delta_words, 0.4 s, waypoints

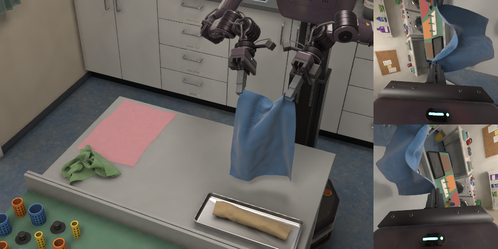R 155 849 1242, -15 58 -80, -45 -77 -46, 1. L 295 825 1179, -51 56 -66, 39 83 41, 2. Base. Camera 2069, -1 62 78, 100 1 0

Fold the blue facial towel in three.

R right 4 up 12 near 3 tipaway 3 cw 1 tipleft 11 close 1 L right 13 down 5 near 12 tipaway 1 ccw 10 tipleft 2 close 2 B500500500
